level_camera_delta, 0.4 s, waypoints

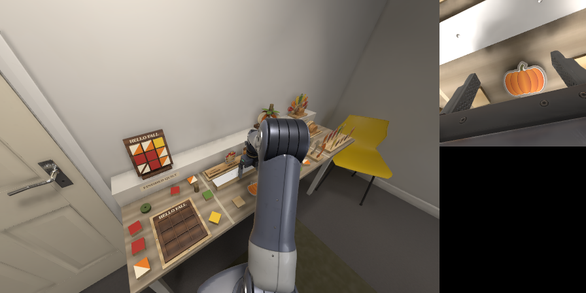R 159 584 560, -3 100 1, 88 2 48, 108. Base. Camera 664, 0 59 81, 100 0 0

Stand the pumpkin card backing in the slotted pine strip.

R522520468456503475500 B500500500
